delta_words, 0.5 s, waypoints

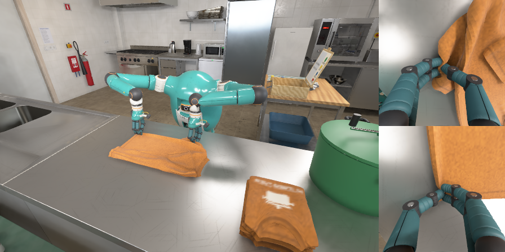R -301 560 949, -2 100 -6, -33 -7 -94, 0, tips 0 -4 142, 12 6 145, -12 7 145. L 24 559 849, -3 100 -8, -61 -8 -79, 0, tips 0 6 143, 12 -7 145, -12 -8 144. Base. Camera 576, 0 48 88, 100 1 0

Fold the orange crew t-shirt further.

R left 1 up 6t500516491i500488494m500486494 L right 4 up 16 away 12 ccw 1t500484491i500513494m500513494 B500500500
